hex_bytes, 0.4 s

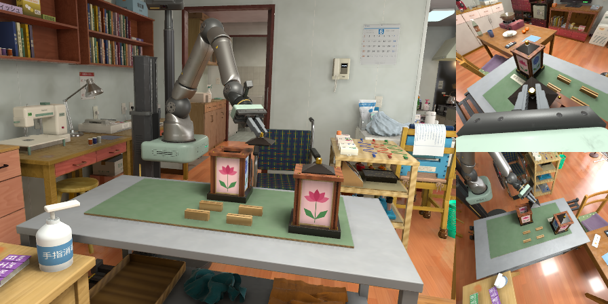R 110 166 1124, 39 54 -74, -88 0 -47, 14. Base. Camera 395, 0 20 98, 100 -2 0

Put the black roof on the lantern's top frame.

63CB2F5FE85680C7C3FE5800800800
